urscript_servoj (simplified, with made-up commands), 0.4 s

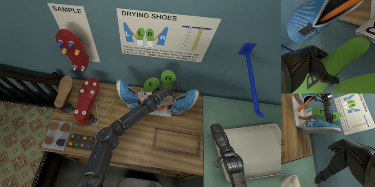R joints -25 54 24 130 47 -39 -20, 469 -369 961, 60 -24 -76, 71 60 37, 81, tips 13 -11 103, 18 88 105, 4 90 105, -11 90 102, -24 88 86. L joints 60 5 -63 59 5 -13 -39, 744 -73 988, 99 3 -12, -3 100 2, 69, tips 13 -1 105, 17 -83 106, 4 -82 105, -10 -85 102, -23 -80 90. Torso joints 709. Base. Camera 141 18 1953, 47 6 -88, 14 -99 1
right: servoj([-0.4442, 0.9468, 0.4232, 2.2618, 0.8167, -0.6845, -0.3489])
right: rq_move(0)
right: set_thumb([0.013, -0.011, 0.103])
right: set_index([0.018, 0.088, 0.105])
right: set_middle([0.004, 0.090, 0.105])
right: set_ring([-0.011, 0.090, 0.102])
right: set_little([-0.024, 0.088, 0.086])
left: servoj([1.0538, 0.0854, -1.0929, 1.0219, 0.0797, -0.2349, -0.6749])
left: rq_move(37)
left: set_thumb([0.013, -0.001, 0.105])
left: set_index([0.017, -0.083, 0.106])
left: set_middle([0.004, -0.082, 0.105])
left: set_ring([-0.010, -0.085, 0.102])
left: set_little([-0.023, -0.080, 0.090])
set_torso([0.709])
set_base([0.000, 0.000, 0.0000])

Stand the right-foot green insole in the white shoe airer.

right: set_index([0.018, 0.089, 0.105])
left: servoj([1.0225, 0.0712, -1.0634, 0.9990, 0.0341, -0.2083, -0.6813])
left: rq_move(86)
left: set_thumb([0.012, -0.009, 0.105])
left: set_index([0.017, -0.081, 0.107])
left: set_middle([0.004, -0.079, 0.105])
left: set_ring([-0.009, -0.082, 0.102])
left: set_little([-0.024, -0.080, 0.090])
set_base([0.000, 0.000, 0.0004])
